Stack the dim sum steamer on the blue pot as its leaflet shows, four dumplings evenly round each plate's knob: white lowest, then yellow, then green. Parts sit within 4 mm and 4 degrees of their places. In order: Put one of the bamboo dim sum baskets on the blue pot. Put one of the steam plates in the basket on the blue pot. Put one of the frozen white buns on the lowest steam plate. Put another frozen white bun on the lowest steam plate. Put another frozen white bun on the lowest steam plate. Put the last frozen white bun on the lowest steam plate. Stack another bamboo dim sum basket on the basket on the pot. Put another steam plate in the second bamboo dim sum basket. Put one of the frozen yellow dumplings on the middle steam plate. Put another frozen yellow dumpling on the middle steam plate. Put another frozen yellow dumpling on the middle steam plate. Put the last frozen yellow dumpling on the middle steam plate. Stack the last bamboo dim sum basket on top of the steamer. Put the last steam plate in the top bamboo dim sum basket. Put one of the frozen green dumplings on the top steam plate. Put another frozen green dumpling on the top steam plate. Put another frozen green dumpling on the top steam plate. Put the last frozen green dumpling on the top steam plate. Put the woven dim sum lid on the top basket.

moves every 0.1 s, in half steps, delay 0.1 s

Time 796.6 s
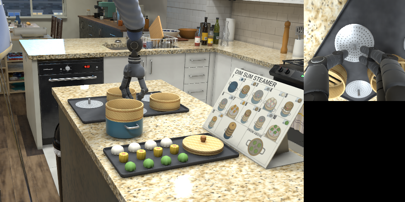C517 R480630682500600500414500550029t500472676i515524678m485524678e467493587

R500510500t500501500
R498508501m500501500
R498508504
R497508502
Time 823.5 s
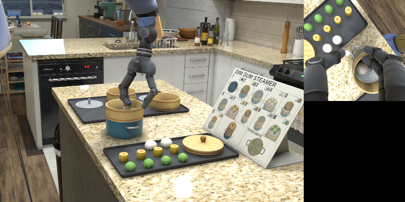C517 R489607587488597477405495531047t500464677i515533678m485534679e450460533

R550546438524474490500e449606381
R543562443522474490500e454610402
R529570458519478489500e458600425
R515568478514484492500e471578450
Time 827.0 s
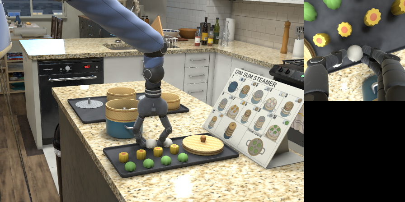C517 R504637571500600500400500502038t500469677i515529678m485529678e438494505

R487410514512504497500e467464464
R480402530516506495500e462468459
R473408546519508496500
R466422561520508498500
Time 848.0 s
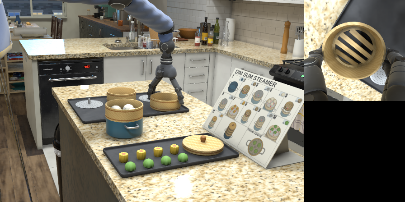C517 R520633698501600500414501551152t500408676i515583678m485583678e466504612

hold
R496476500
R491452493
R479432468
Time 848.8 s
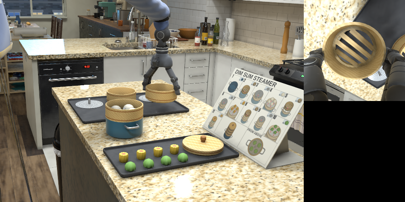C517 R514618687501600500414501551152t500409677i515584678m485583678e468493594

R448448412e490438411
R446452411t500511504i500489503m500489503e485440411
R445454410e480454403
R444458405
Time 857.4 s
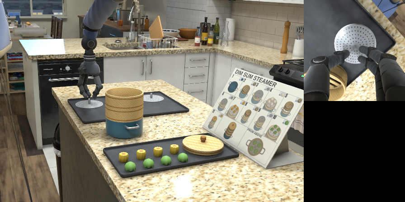C517 R423634703500600500414500551022t500476677i515521678m485521678e465498617

R497520502t500504499i500497499m500497499
Rt500501500i500501500m500501500
R497502502
hold
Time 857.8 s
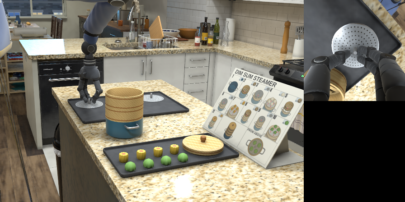C517 R423639703500600500414500551018t500478676i515519677m485519678e465502617

Rt500504500i500496500m500495500
Rm500495500
Rm500495500
Rt500504500i500496500m500495500
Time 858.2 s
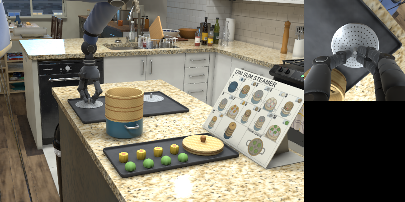C517 R423639703500600500414500551013t500481676i515517678m485516678e465502617

Ri500496501m500495500
Rt500504501m500495500
Rt500504501i500495500m500495500
R498498501t500500499i500498499m500499500
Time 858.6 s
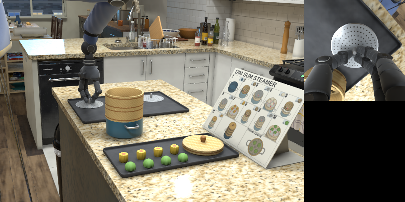C517 R423639703500600500414500551004t500485677i515514679m485510678e465502617

Rt500502498i500496498m500499499
Rm500499499
Rt500504499i500496499m500498499
hold
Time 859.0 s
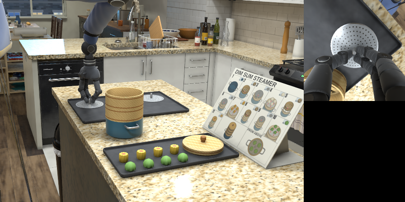C517 R423639703500600500414500551003t500485676i515513678m485508677e465502617

hold
hold
R498476501
R501454497e501464495
R508432482
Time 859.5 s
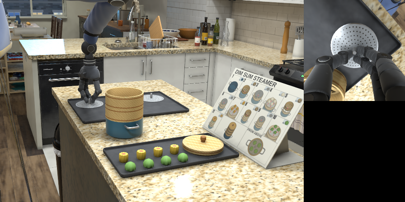C517 R423637703500600500414500551001t500486676i515513679m485507677e465501617

R518420464498500501500
R530416445
R536424435
R539430428499502503500e500444405
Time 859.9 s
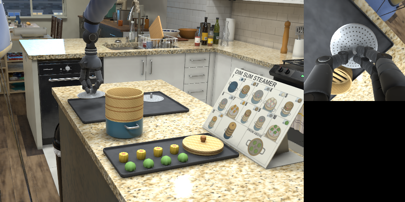C517 R427622696500600500414500551001t500486676i515513679m485507677e467489607

R540436426e496446403
R542440422e493450400
R542442422e489456398
R546448420e484464398
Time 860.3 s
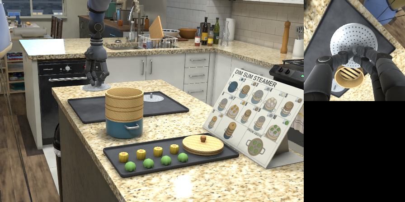C517 R437609680499600500414499551001t500486676i515513679m485507677e466477586

R545450418498502501500e480464394
R545450418499502503500e474464397
R545452418e471468399
R545456418e468472403
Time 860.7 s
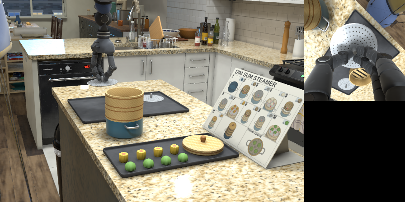C517 R447598662498600501415498552001t500486676i515513679m485507677e462468564

R546458415498500501500e465478405
R546462415e464482410
R547464414498502501500e462486411
R548468412e459488415
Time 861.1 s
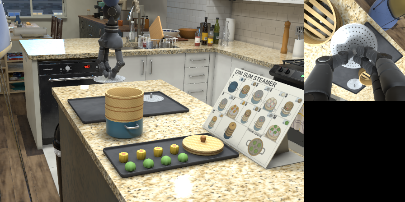C517 R458590644498600501415498552001t500486676i515513679m485507677e455463543

R550474411e459494418
R550482411498500501500e460500424
R547494414e464506435
R537516429498502501500e475518450
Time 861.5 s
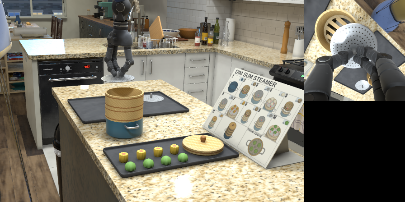C517 R469585625497600501415497553001t500486676i515513679m485507677e446461526

R526532450e488522472
R513536474e498526485
R503530494e504522500
R498516504
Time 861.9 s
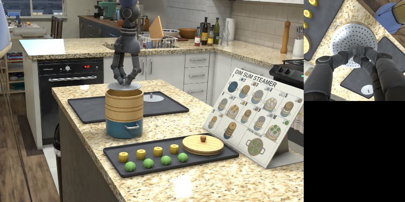C517 R476591613496600501415496553001t500486676i515513679m485507677e443465519

hold
hold
hold
R498506501498502501500
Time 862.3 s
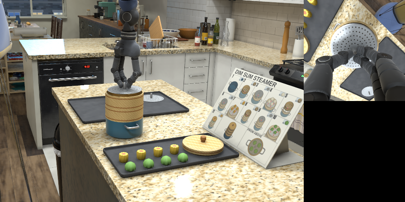C517 R476593613496600500415497553001t500486676i515513679m485507677e443466519

R498514501498504504500
R497522502
R497524502
R498528501
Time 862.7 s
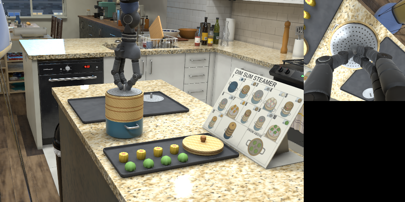C517 R476596613494600499416496555001t500486676i515513679m485507677e445468520

R498530501
R496532500
R496530500
R497522502
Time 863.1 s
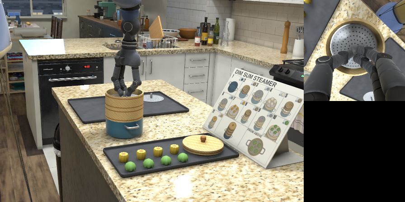C517 R476603613494600499416496555001t500486676i515513679m485507677e446472521

R497514502e502510499
R497506502e501502502
Ri500495498
hold
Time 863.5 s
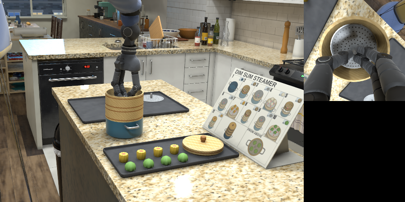C517 R476607613494600499416496555001t500486676i515513679m485507677e447474522

hold
Ri500496499
Rt500501500i500499500
Rt500499500i500501500m500501500
Rt500498500i500502500m500503500
Rt500496500i500503500m500504500
Rt500495500i500504500m500505500
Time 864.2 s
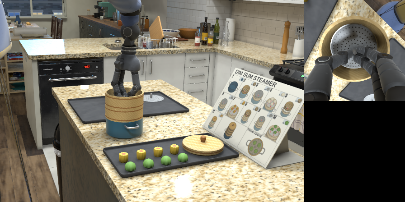C517 R476607613494600499416496555005t500485676i515515679m485509677e447473522

Rt500495500i500505500m500509501
Ri500503499m500508501
Rm500506501
hold
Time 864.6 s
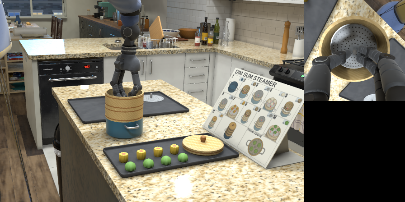C517 R476607613494600499416496555016t500479676i515519678m485517678e447474522

hold
Rm500501500
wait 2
R499474503
R500448500
R508424493
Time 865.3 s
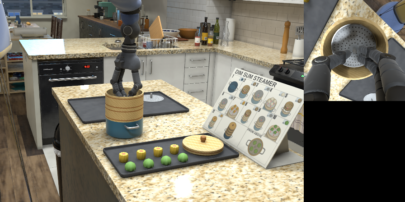C517 R476604613495600499416496555018t500479676i515519678m485519678e447473522

R520414479497500502500t500496500i500504500m500504500e482456485
R543434454495502503500t500493500i500507500m500507500e485464490
R564466435493502504500e489482490
R575498422493502504500e496502493
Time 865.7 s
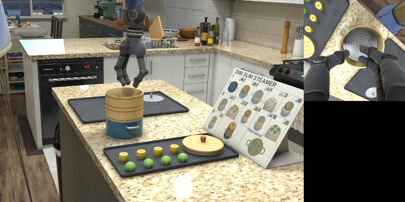C517 R483590606494600498417496555027t500474677i515524678m485524678e443464518

R576514421490502503500e504508502
R574524420489502502500e510514508
R569532425491502501500e513518514
R567538428491502501500e518524519
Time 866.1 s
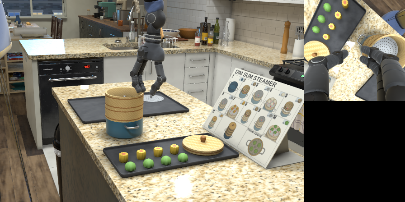C517 R500594589490599492418496557031t500472677i515526678m485526678e443465518

R567544428491502501500e522526526
R566550431491502501500
R562560431491502501500
R559568438491502501500
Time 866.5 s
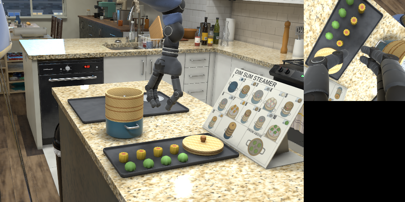C517 R514604574488598488419497558032t500472677i515526678m485526678e446470522

R551576445491502501500
R536578463493500500500
R521572476494500497500
R508556490e517542525
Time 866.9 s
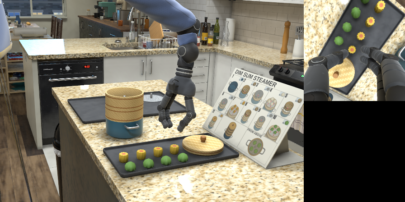C517 R525620563486598483420498559032t500472677i515526678m485526678e452480530

R499538498e513526522
R497520502499500498500e507518512
hold
hold
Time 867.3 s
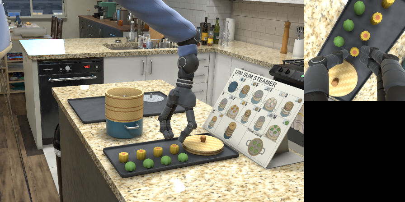C517 R525628562487597482420500560032t500472677i515526678m485526678e454485533

hold
R498512501
R498528501
R498540501e508548514
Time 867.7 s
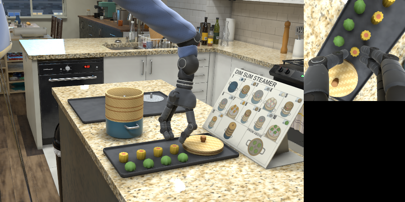C517 R526630562487597482420500560032t500472677i515526678m485526678e454486533

R498538501e505554504
R498530501e505546504
R498520501
R497508502
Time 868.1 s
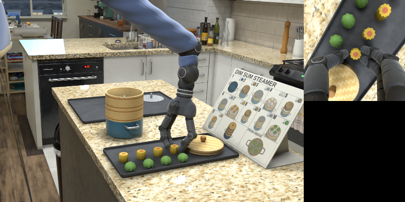C517 R526638562486597482420500560032t500472677i515526678m485526678e455494534

R497498502
hold
Rt500504500i500496500m500496500
Rt500505500i500495500m500495500
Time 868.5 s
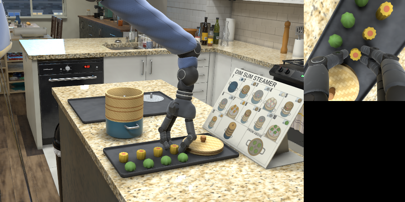C517 R526639562487597482420500560031t500472677i515526678m485526678e455495534

Rt500505500i500495500m500495500
Rt500499500i500495500m500499500
Rt500502499i500499499m500498499
Rt500504499i500499499m500497499
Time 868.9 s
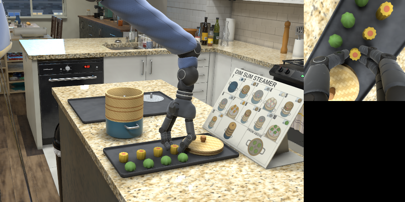C517 R526639562487597482420500560025t500475677i515521678m485523678e455495534

hold
hold
R498474504
R497450506
